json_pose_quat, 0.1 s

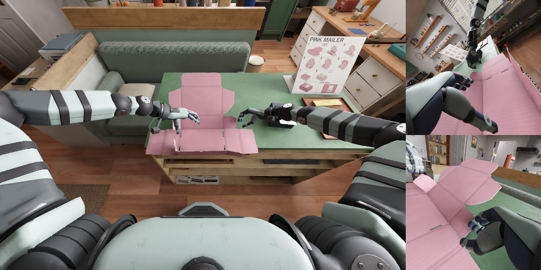R 539 -197 904, -23 58 -78, 90 44 7, 26, tips 13 21 104, 17 59 105, 3 60 105, -10 60 102. L 473 64 963, -7 -29 -95, -41 88 -24, 81, tips 12 11 103, 17 -89 104, 3 -90 105, -10 -90 102. Base. Head 0 57. Camera 125 -1 1441, 54 0 -84, 0 -100 0
{"right": {"position": [0.539, -0.197, 0.904], "rotation": [0.262, -0.489, -0.807, -0.201], "gripper": 0.026, "thumb": [0.013, 0.021, 0.104], "index": [0.017, 0.059, 0.105], "middle": [0.003, 0.060, 0.105], "ring": [-0.010, 0.060, 0.102]}, "left": {"position": [0.473, 0.064, 0.963], "rotation": [0.067, 0.202, -0.967, 0.138], "gripper": 0.081, "thumb": [0.012, 0.011, 0.103], "index": [0.017, -0.089, 0.104], "middle": [0.003, -0.090, 0.105], "ring": [-0.010, -0.090, 0.102]}, "base": [0.000, 0.000, 0.000], "head": [-0.002, 0.999]}

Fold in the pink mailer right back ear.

{"right": {"position": [0.557, -0.200, 0.898], "rotation": [0.306, -0.575, -0.720, -0.239], "gripper": 0.028, "thumb": [0.013, 0.019, 0.104], "index": [0.017, 0.060, 0.105], "middle": [0.003, 0.060, 0.106]}, "left": {"position": [0.475, 0.051, 0.959], "rotation": [0.028, 0.119, -0.991, 0.056], "gripper": 0.080, "index": [0.017, -0.088, 0.104]}}
